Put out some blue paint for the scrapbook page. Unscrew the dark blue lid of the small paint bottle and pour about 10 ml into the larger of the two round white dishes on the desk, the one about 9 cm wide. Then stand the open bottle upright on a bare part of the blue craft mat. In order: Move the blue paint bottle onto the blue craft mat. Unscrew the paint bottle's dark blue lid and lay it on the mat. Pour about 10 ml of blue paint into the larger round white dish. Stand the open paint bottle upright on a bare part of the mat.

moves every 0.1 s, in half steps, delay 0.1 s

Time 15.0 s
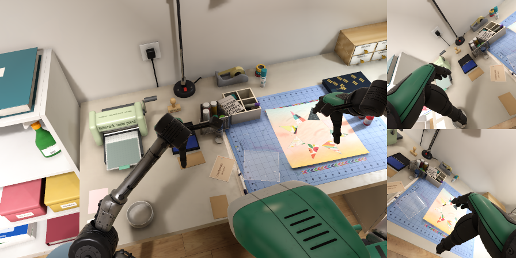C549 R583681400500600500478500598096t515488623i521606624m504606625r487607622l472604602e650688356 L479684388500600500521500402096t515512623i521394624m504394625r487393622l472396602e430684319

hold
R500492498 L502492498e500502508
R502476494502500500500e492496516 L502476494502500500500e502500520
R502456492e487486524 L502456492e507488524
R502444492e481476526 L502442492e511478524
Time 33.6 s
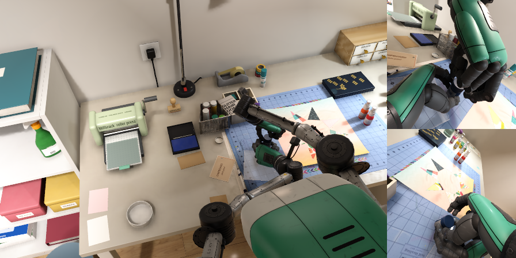C549 R555745444500600501599500515035t515523624i524573625m506573625r490540565l479539559e583686375 L557755442524552582596500471022t516472624i524434625m506435625r490457556l478459551e503720346

R500496498500434500500t500497501i500500501m500501501r500500501l500500501e580462506
R498500498498430500500
R498502498498430500500
R498506500500434500500m500501500
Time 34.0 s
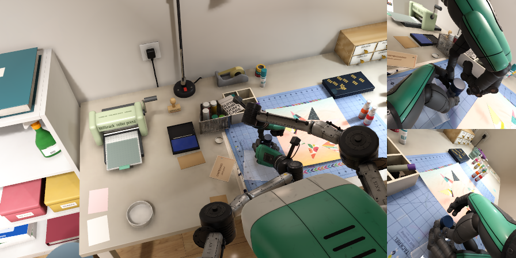C549 R555745444501600500582499557036t515522624i524573626m506573626r490540566l479539560e597680377 L557755442524552582596501471022t515472624i524434625m505435625r490457556l478459551e503719346

R500512500500448500500
R500514500500466500500
R500510500500482500500
hold
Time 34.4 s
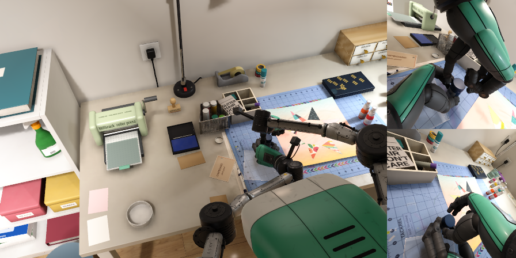C549 R555747444501600500560499580037t515521624i524573626m506574626r490540566l479539560e608679376 L557755442524552582596501471022t515472624i524434625m505435625r490457556l478459551e503719346

R500500502
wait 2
R502500502t500505500i500493500m500495500
hold
Rt500505500i500493500m500494500
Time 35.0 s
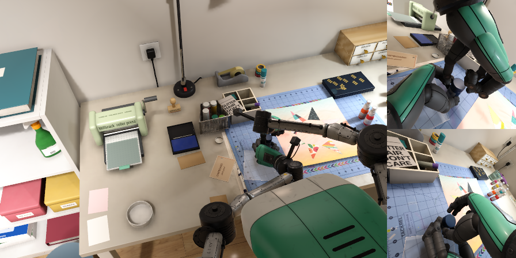C549 R555747444501600501558499581035t515522624i524571626m506573626r490540566l479539560e609679376 L557755442524552582596500471022t515472624i524434625m505435625r490457556l478459551e503719346

Rt500499500i500493500m500494500
Rt500499500i500493500m500494500
Rt500502499i500497499m500499499
Rt501518496i499493497m500495497r500500498l500500498
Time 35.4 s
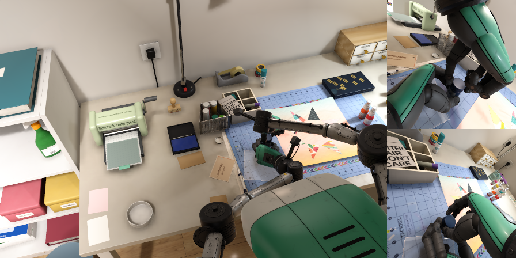C549 R555747444501600501559499581027t515523625i524564627m506566626r490540566l479539560e609679376 L557755442524552582596500471022t515472624i524434625m505435625r490457556l478459551e503719346

Rt503532489i498487494m500489494r500500497l501500497
R500500500t504539484i497481492m499483492
Rr500500497l501501497
Rr500500497 Lt501464484m500516494
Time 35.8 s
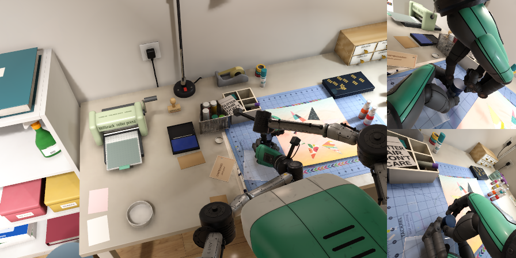C549 R555747444501600501558499581023t516527624i525563625m506566625r490540564l479539558e609679376 L557755442524552582596500471022t515472624i524434625m505435625r490457556l478459551e503719346

Ri496482493l500500498
Rr500500497l500500498
R500500502500480500500e518490496
R500500500498444500500i496481493r500501497l500501498
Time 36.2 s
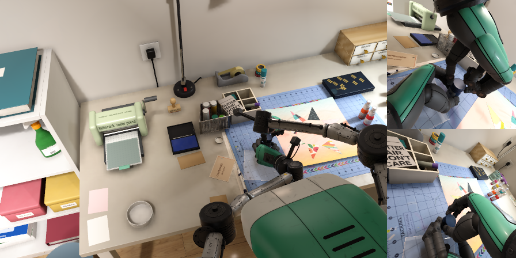C549 R555747444501600501559499581022t516527624i525563625m505565625r490540561l479540555e609679376 L557755442524552582596500471022t515472624i524434625m506434625r490457556l478459551e503719346

R500500500498416500500
R502500498500404500500t501536485r500501498l500501498e583496478
R500500498500400502500t497535485m501485494l500501498
R498500496498400502500t493535485i497479492m501487494r499501499
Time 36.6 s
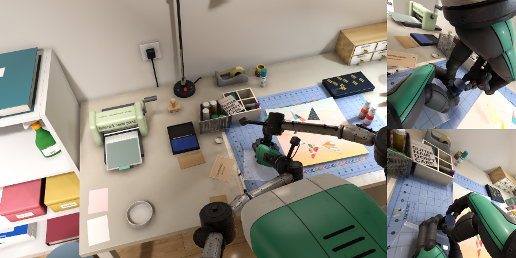C549 R555747444501600500515500599020t524528624i524564626m504563624r490541558l478541553e621677373 L557755442524552582596500472022t516472624i524435625m506435625r490457556l478459551e503719346

R498500496500420500500t489534485m501488495r499501499e546508483
R498500498500456500500t486534485m501490495 Lt497463484m500513496
R498500498500484502500t483534485r500501499
hold
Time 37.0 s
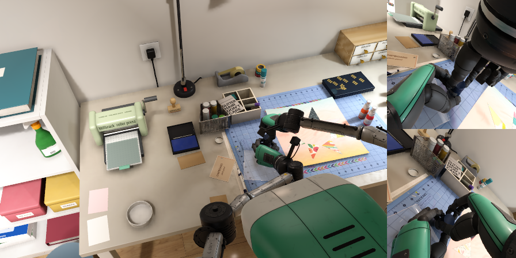C549 R555747444501600501465499594018t529529623i525564626m505560623r490542556l478542551e630678370 L556755442523552582596501473022t518473624i524436625m506436623r490457556l478459551e503720346

Rt482534484
R498500498498492500500t481534484m501490496 Lt495463483i498517494
R498500498498474500500
R500502498498456500500
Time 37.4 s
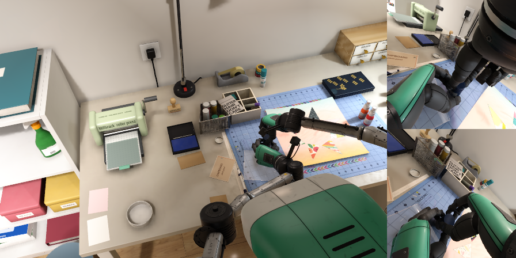C549 R555747444500600501463499593019t527529624i525564626m505561623r490543556l478542551e630679370 L556755442523552582596501473022t518473625i524436625m506436623r490457556l478459551e503720346

R500502498498462500500
Lt494463483m500511497
hold
hold
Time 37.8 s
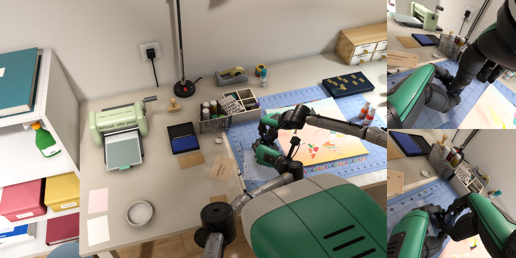C549 R555747444500600500445500584020t525528624i525564626m505562624r490543556l478542551e632680370 L556755442523552582596501473022t518473625i524436625m506436623r490457556l478459551e503719346

Rt492535485i496484494m500483493 Lm499514496
R506502502500488498500t501527491i497491497m500485495r500501499l500501499
R508502502500468498500t507518496i498497499m500488496r500501498l500501498
R508502504500448498500t512511499i500501500m499492497
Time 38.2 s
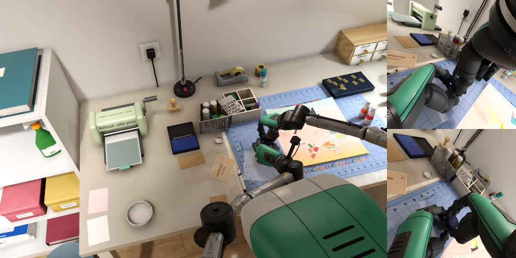C549 R554747443500600500444499583019t501529622i524557624m507568626r490543556l478542551e632681370 L557755442524552582596500472022t514472624i525435625m506434625r490457556l478459551e503719346

R508500504498432500500t511512498
R508500502498420500500 Lt499465484m500516494
R506502502498410500500i499496499m500492498r500500501l500499501
R506500502498408500500
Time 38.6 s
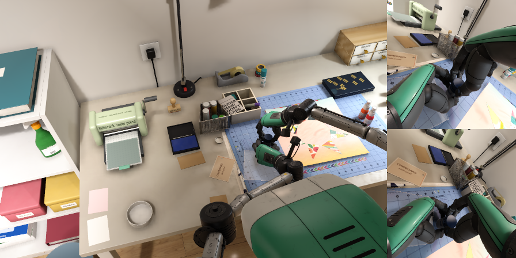C549 R555747443500600501413500550023t514526624i525562625m507567625r490543554l478543549e631687370 L557755442524552582596500471022t513471624i525435625m506433625r490457556l478459551e503719346

R504500502498420500500
R504500500500440500500i498493498l501500501
R504500500500466500500
hold
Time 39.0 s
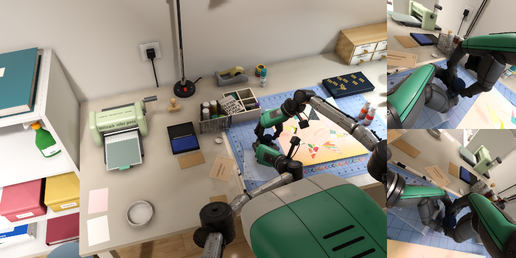C549 R555747443500600501400500499023t515526624i525563625m507567625r490543555l478542550e620693374 L557755442524552582596500471022t513471624i525435625m507433625r490457556l478459551e503719346

hold
Rt500513497m500494498 Lt501465484i497518493
Rt500506499i499497499m500497499
R502498502t500499500i500501500m500500501
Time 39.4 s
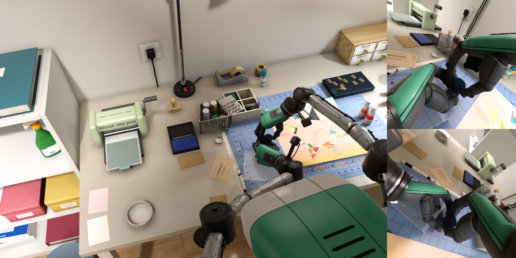C549 R555747443499600501400499493024t515526624i525563625m507567625r490543555l478542551e618694375 L557755442524552582596500471022t513471624i525435625m507433625r490457556l478459551e503719346

R502494502m500501500
R500492502500504498500t499498500i500501500m500502500
R500492502500522498500t499498500i500501500m500502500
R500494502500544500500t500497500i500502500m500503500
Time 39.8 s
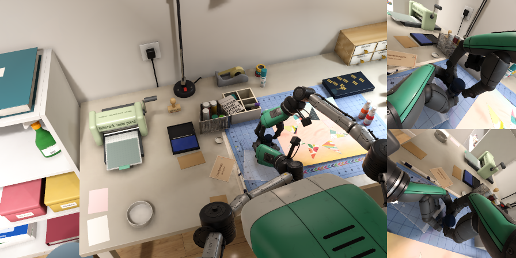C549 R555746443500600501400500495028t515524624i525566626m507569625r490543555l478542551e619693375 L557755442525552582596500471021t513471624i526435625m508433625r490457556l478459551e503720346

R502498502500570500500t500495500i499509499m500506500r500499502l500499501
R500500500500588500500t500497500i499509499m500504500r500498506l501498505e565468474 Lt502465485m498517494
R498500500502592500500t500499500i498508499r500498504l500498504
R496498500502590500500r500499507l501499506
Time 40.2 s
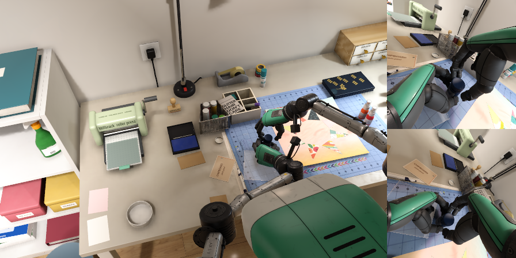C549 R556745443501600500410501543038t514520624i524573625m507574626r490542559l478540554e629690371 L557755442524552582596500471021t513471624i525435625m507433625r490457556l478459551e503719346

R496502500500588500500r500499505
R498500502500588502500i500498500r500499505l501500504
R500500504502590502500i501497501r500500502l500500502e486486506 Lt503465484i496518493
R500498504502596500500i501497501r500500501
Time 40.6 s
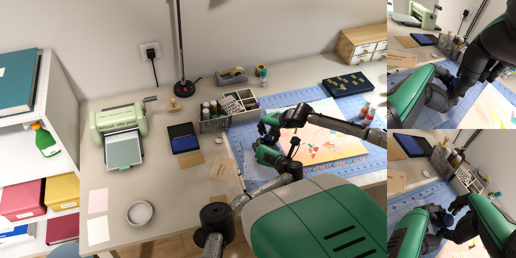C549 R555745443500600500450500587039t515520624i523576625m507574626r490540565l479539559e633682369 L557755442524552582596500471021t513471624i525435625m506433625r490457556l478459551e503719346

R500498504502600500500
R498498502502602500500i500499500e435490526
R498500502500602500500
R500500502500602498500
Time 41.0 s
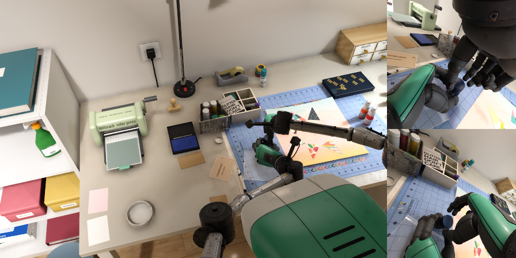C549 R555745443500600501515499599038t515520624i524574626m507574626r490540566l479539559e625681372 L557755442524552582596500471021t514471624i525435625m506433625r490457556l478459551e503719346

R500500502500602498500e404506520 Lt504466485i496519493
R500500500500600498500e398504514
R498502498498600500500t501500500
R498506498498602500500e386524503
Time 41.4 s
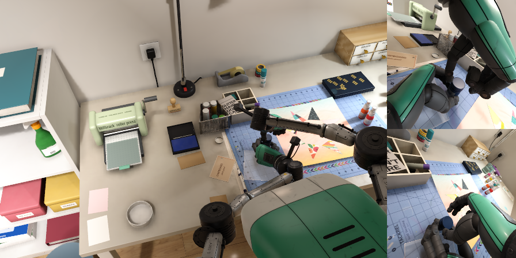C549 R555745444500600501574499567039t514520624i524574626m507574626r490540566l479539559e608681377 L557755442524552582596500471022t515471624i524435625m506433625r490457556l478459551e503719346

R500510498498594500500
R498508500500576498500
R500508498500552500500
R500506498498526500500
